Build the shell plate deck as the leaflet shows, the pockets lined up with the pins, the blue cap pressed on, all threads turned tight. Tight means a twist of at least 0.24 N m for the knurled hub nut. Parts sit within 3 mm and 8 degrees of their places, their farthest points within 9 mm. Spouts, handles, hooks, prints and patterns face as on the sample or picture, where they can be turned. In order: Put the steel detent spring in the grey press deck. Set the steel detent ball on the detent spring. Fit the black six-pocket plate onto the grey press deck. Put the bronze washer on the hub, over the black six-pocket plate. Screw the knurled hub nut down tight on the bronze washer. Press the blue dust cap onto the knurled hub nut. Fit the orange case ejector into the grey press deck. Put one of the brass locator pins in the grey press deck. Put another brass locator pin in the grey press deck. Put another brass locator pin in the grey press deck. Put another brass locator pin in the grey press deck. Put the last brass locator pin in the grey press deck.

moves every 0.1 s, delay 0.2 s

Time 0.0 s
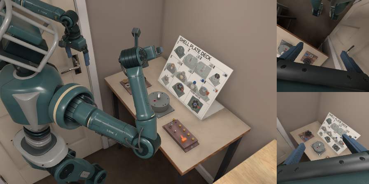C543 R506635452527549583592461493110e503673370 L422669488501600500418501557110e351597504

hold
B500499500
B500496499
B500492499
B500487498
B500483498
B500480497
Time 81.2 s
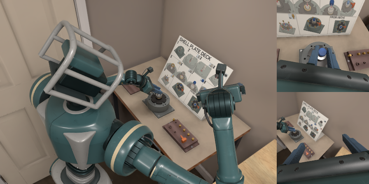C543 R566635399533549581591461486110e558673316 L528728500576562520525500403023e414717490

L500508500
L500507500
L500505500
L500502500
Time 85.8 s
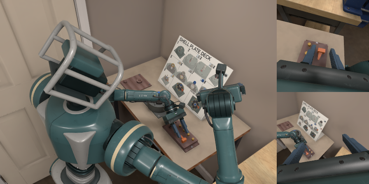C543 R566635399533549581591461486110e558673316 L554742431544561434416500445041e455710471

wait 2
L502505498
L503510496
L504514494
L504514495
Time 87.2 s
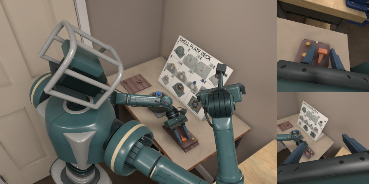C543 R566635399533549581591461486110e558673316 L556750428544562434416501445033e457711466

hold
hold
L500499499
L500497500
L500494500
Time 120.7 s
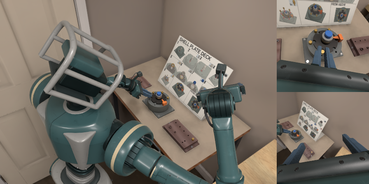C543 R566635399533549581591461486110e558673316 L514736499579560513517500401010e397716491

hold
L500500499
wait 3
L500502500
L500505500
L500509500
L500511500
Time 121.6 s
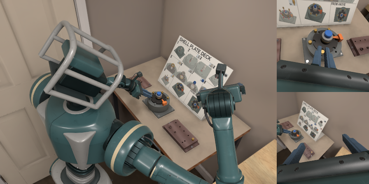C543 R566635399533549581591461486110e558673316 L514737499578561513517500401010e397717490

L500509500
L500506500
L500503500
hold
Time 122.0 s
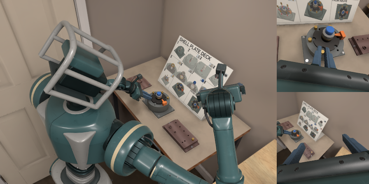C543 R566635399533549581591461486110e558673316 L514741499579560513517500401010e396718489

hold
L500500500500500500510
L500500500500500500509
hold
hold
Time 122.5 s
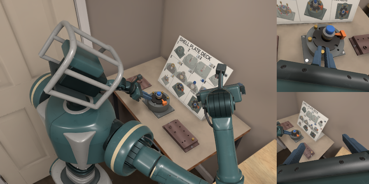C543 R566635399533549581591461486110e558673316 L514741499579560513517500401020e396718489

L499499500
L496493499
L495487497500500500508
L501486490500502500500
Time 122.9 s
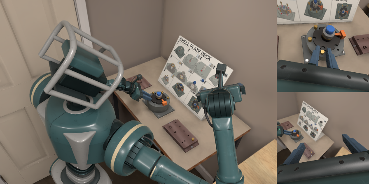C543 R566635399533549581591461486110e558673316 L513740499578561513517500401019e396718489

L509489482500504500500
L519492470500506500500
L528495461500507500500
L533497457500507500500
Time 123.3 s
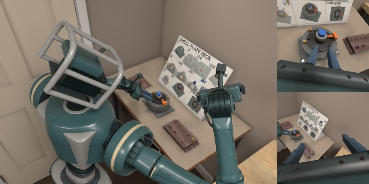C543 R566635399533549581591461486110e558673316 L517735491579560509512499401027e400718489

L534499456500507500500e538506492
L534501456500508500500
L534502456500508500500
L535503457500508500500
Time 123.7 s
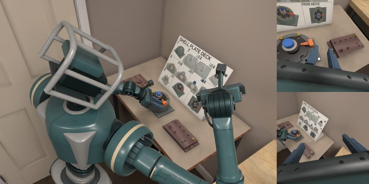C543 R566635399533549581591461486110e558672316 L532735472580561500501499400027e417721486

L535504457500508500500
L535505457500508499500
L534505458500507499500
L533506460500507500500
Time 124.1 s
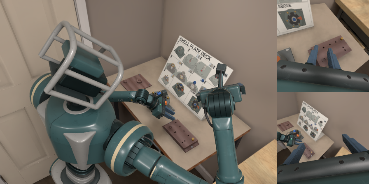C543 R566635399533549581591461486110e558672316 L547736453579560490488499401027e434722478

L531507463500507500500
L526509470500506500500
L520509478500505500500
L513507487
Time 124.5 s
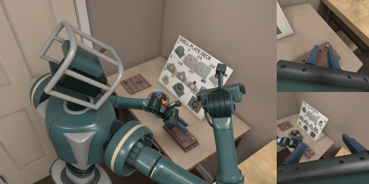C543 R566635399533549581591461486110e558672316 L561740437578561483479500402027e448719468

L508506493500501499500
L503504497499501499500
hold
L500500501500500500500
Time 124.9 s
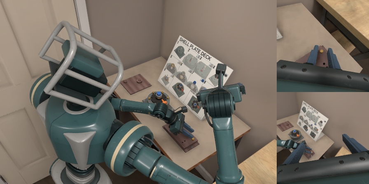C543 R566635399533549581591461486110e558672316 L565742432577560480475499403027e451719465

hold
L501501500
L502505500
L505510499
L507513498
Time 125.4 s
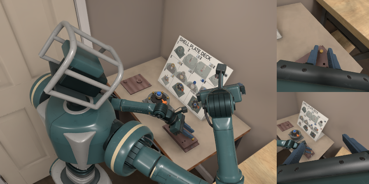C543 R566635399533549581591461486110e558673316 L566743433577560480475499403027e452719464

L507514498
L505511499
L503507499
hold
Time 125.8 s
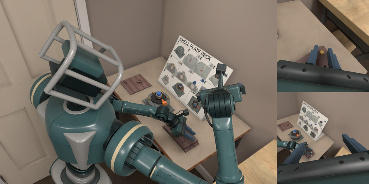C543 R566635399533549581591461486110e558673316 L569749432577560480475499403027e453719462

hold
L500500500500500500473
hold
hold
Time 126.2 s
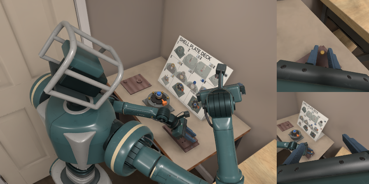C543 R566635399533549581591461486110e558673316 L569750432577560480475499403026e454719461

hold
hold
L500497500
L500494500
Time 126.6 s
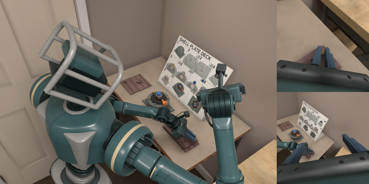C543 R566635399533549581591461486110e558673316 L569750432577560480475499403010e454719461

L500489501
L498485502
L492483509500498501500
L485483517500496500500
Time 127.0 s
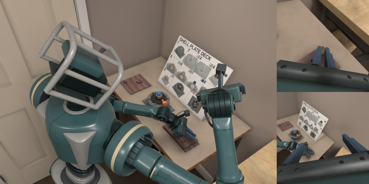C543 R566635399533549581591461486110e558673316 L569746432577560480475499403010e454718463

L477484528500495500500
L470486537500494500500
L466488541500494500500
L465490541500494500500
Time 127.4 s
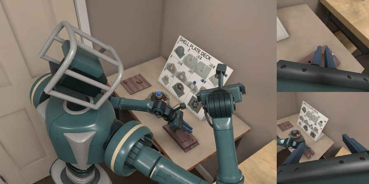C543 R566635399533549581591461486110e558673316 L561739441578560485481500402010e445719471

L465491542500493500500
L465493542500493500500
L464495542500494500500
L465496542500494500500
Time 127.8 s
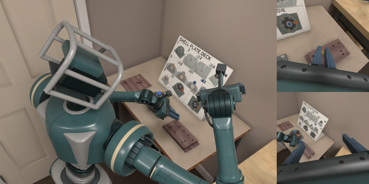C543 R566635399533549581591461486110e558673316 L545734460580560493492500400010e428721482

L466498541500494501500
L468499538500494501500
L474502531500495500500e470493510
L480505524500496500500
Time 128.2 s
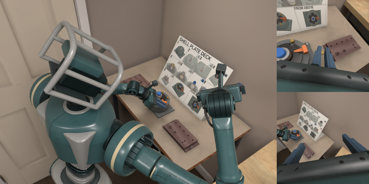C543 R566635399533549581591461486110e558673316 L528732480580560501502500400010e412719488

L487506515500497500500
L494506508
L498504503
hold
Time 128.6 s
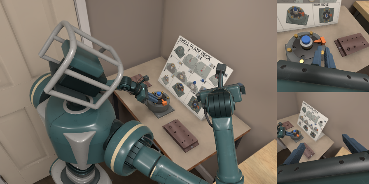C543 R566635399533549581591461486110e558673316 L522734487580560505506500400010e404718490

hold
hold
L500503500500499500500
L500505500
L500507500
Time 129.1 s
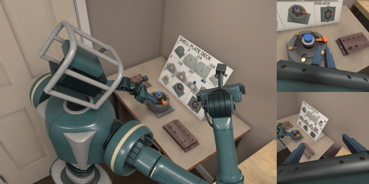C543 R566635399533549581591461486110e558673316 L521736487580560505507500400010e404718490

L500509500
L500508499
L500505500
hold
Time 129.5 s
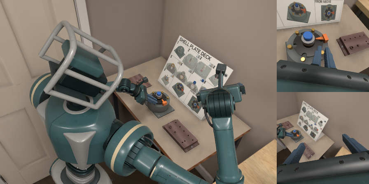C543 R566635399533549581591461486110e558673316 L521739487580560505507500400010e404719488

hold
hold
L500500500500500500510
L500500500500500500509
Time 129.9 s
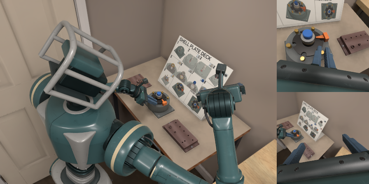C543 R566635399533549581591461486110e558673316 L521739487580560505507500400010e404719488

hold
hold
L499498500
L497494500
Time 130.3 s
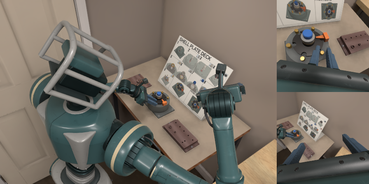C543 R566635399533549581591461486110e558673316 L521739487580560505507500400019e404719488

L492484500500500500540
L487472499500500500540
L483463499500500500540
L481458499500500500540
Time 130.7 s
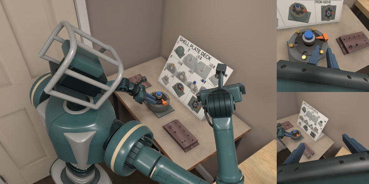C543 R566635399533549581591461486110e558673316 L518732487580560505507500400031e401717490

L482460499500500500540
L485466499
L489475500
L494484500
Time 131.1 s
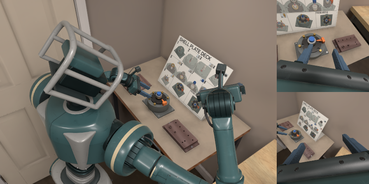C543 R566635399533549581591461486110e558673316 L510716486580560506507500400067e397711495

L497492500
hold
hold
hold
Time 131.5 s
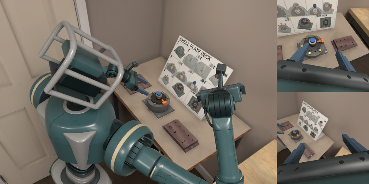C543 R566635399533549581591461486110e558673316 L508711486580560506507500400080e397709496

hold
hold
hold
hold
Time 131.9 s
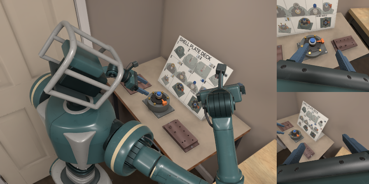C543 R566635399533549581591461486110e558673316 L508711486580560506507500400080e397709496

hold
hold
hold
hold
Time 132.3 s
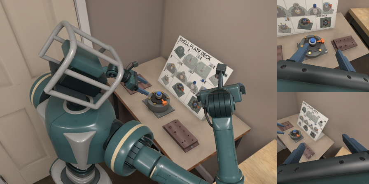C543 R566635399533549581591461486110e558673316 L508711486580560506507500400080e397709496

done
